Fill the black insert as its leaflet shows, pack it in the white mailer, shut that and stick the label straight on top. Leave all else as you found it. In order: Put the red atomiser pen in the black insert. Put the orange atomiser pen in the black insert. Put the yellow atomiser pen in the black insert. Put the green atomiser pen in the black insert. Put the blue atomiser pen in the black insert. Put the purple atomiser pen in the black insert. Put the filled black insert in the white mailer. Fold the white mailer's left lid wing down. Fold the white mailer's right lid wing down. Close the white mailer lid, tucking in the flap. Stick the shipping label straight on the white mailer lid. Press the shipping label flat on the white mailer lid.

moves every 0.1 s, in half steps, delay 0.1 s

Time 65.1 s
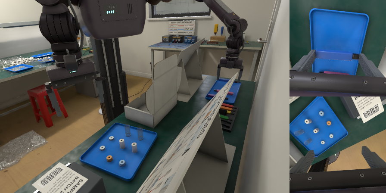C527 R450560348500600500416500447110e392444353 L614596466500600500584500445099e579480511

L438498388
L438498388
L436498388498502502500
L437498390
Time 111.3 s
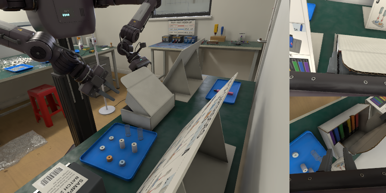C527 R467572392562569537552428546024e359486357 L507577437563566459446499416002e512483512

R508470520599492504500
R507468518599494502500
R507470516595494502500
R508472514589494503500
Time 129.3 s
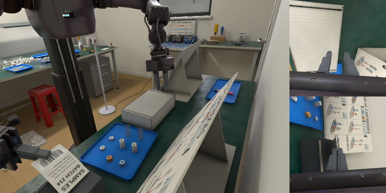C527 R438575323597522491520403488000e335501367 L514576406507597479583482446028e507491493

R556498592
R556498594500502500500
R555498596e517514497
R555498596e523518496
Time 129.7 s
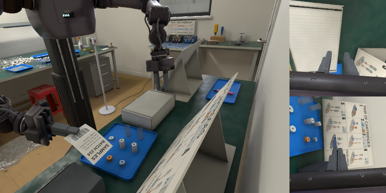C527 R451575344597522490521403487000e337502367 L514576406507598479583483446028e507491493

R556496594e527526499
R556498594e530532502
R556500594500502500500e534536502
R555498596
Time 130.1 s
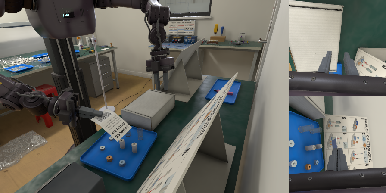C527 R463575364597522490520403487000e342508367 L514576406507597479583483446028e507491493

R556496594
R556498594
R556498594500502500500
R556498594
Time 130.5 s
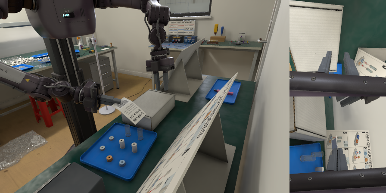C527 R476575385597522489520403487000e352519371 L514576406507597479583483446028e507491493

R556498594e563550524
R554500592e566548529
R553498587500502500500e562546536
R541504575e554540539
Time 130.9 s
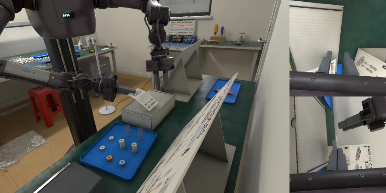C527 R489575405597522489520403487000e365530377 L515576406507597479583483446028e507491493

R527514552e539530532
R513516529e525518521
R504506511
hold
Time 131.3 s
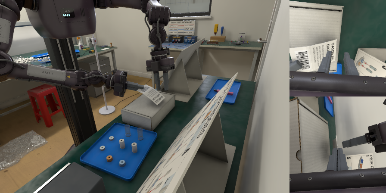C527 R494577415597522488520403487000e371534382 L515576406507597479583483446028e507491493

hold
hold
hold
hold
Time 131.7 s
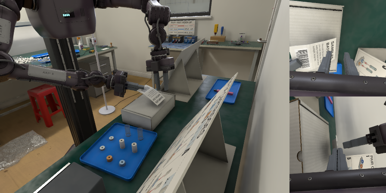C527 R494577415597522488520403487000e371534382 L515576406507597479583483446028e507491493

R496498499
hold
hold
hold
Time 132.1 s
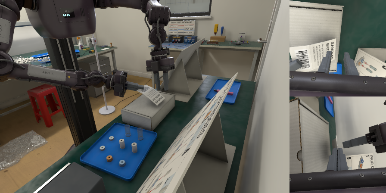C527 R494577414597522488520403487000e370534382 L515576406507597479583483446028e507491493

R497514504 L496512499
R495530505498502500500 L493528497
R493532505 L489534492
R491528506 L490532488
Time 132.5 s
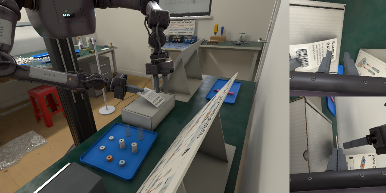C527 R494582415597522487520403487000e371536384 L513581405507597479583483446028e506494491

R491524506 L492536490
R493520507 L495536495
R495512503 L494528499
R496506501 L498518500
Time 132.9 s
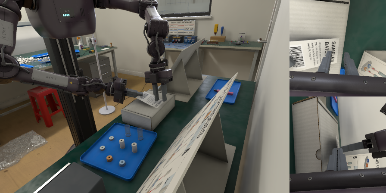C527 R492587416597522487520403487000e371537386 L512589403507598479583483446028e503498488

L500514502
L497512504
R500498502
L498506502
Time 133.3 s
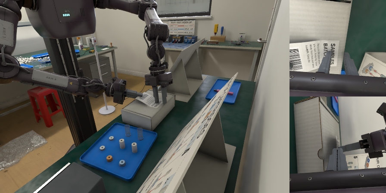C527 R492587416597522487520403487000e371537386 L512591403507597479583482446027e503499488

hold
hold
R500498502500500500514
hold
hold
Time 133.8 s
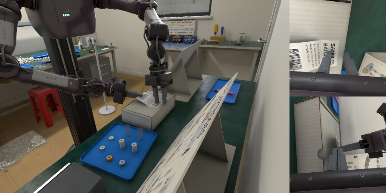C527 R492587416597522487520403487000e371538386 L512591403507598479583483446028e503499487

hold
hold
hold
R491498502
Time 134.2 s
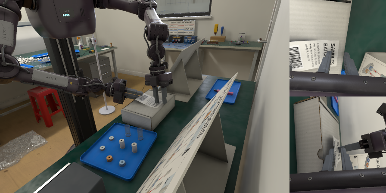C527 R492587416597522487520403487014e371538386 L512591403507598479583483446028e503499487

R477494504
R465490504 L498504502
R461490501 L497500504500500500500
R461490493 L493488505502500502500
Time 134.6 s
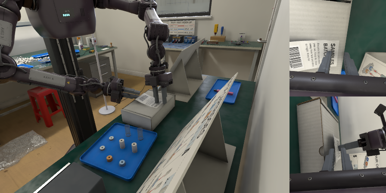C527 R487586416597522487520403487014e366536385 L512591403507598479583483446027e503499487

R461484480 L484472511505500507500
R460480472e471472470 L468470520506500511500
R464480467 L447482535508500514500e507494507
R469482462 L439498541510500514500e504500509
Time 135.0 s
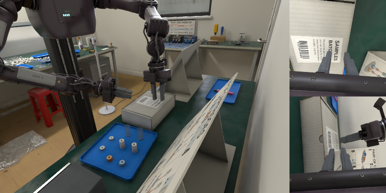C527 R478583411597522487520403487014e359531379 L507587406500599483583490446028e504497489

R469482460 L442506540510500514500
R471482462 L458514531506500509500
R476484467 L481522515
R482488474 L493524505
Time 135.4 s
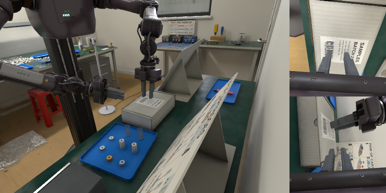C527 R471579402597522487520403487014e352524374 L496589413492599488584500445028e504499492

R488492486 L498516502
R493496495 L500512502
R496498499 L499510504
L499508504
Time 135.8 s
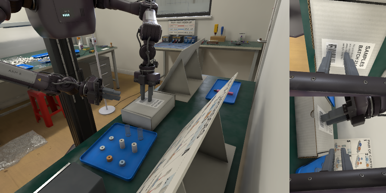C527 R469577399597522487520403487014e350522373 L496592413492599488584500445028e504500491

R500500500
hold
hold
L499508504498500500500
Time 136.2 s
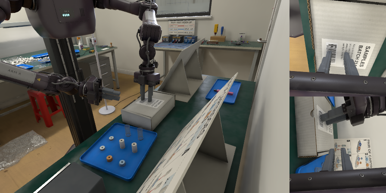C527 R469578399597522487520403487014e350522373 L496592413493599488584500445028e504500491

L499508504496500497500
L499506504497500495500
L499506504497500493500
L499506504497500495500
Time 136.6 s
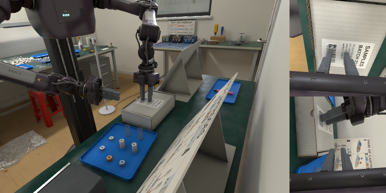C527 R469578399597522487520403487014e350522373 L496592413496599486584496446028e504501493

hold
hold
R492490500500500500536 L499486504
R482480497 L501462506502500500500
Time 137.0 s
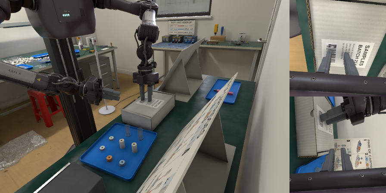C527 R469577399597522487520403487014e349521373 L496592413497599485584494446028e505500494

R473470493 L509438508502500502500
R467464492 L514428513501500504500
R465462491 L525424519501498504500e516456513
R467464492 L534424525503500505500e516438511
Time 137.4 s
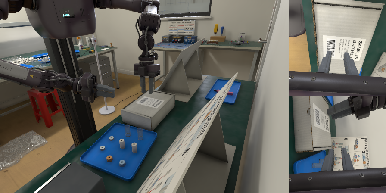C527 R463571397597522487520403487031e342514371 L499579415495599486584496446028e508493497

R473470491 L534434523503500505500e512438510
R481478494 L525450519e508452510
R490488498 L514474513502500502500e504474503
hold
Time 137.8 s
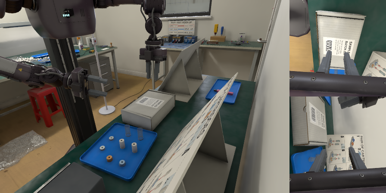C527 R457565395597522487520403487050e338509370 L505566419493599488584499446028e510482499

hold
hold
hold
hold
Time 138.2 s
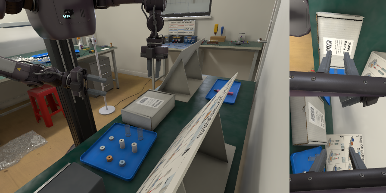C527 R458565394597522487520403487050e338509370 L506566419492599488584500446028e510482499

R497500504 L497498504
hold
R499500504
hold
hold
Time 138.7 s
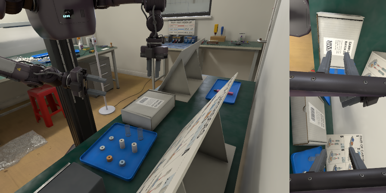C527 R457565395597522487520403487050e338509370 L505566419492599488584500446028e510482499

hold
hold
hold
hold
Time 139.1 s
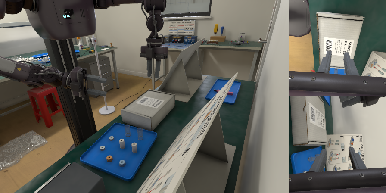C527 R457565395597522487520403487050e338509370 L505566419492599488584500446028e510482499

hold
hold
hold
hold
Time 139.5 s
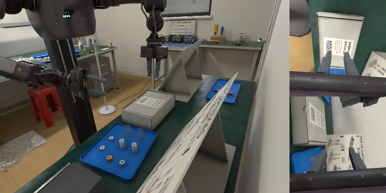C527 R457565395597522487520403487050e338509370 L505566419492599488584500446028e510482499

done
